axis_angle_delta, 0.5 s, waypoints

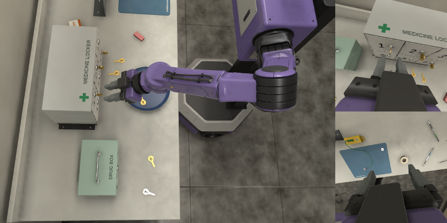R 506 -427 237, 0 0 -100, 0 -100 0, 94. L 588 304 148, 76 -1 -65, -2 -100 -1, 32. Camera 503 653 1090, -11 -29 -95, -99 3 10

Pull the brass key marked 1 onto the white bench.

right position: 0.1 -0.1 -0.1
left position: 2.6 0.4 0.5; rotation: -0.68 -0.68 -0.27 1.1
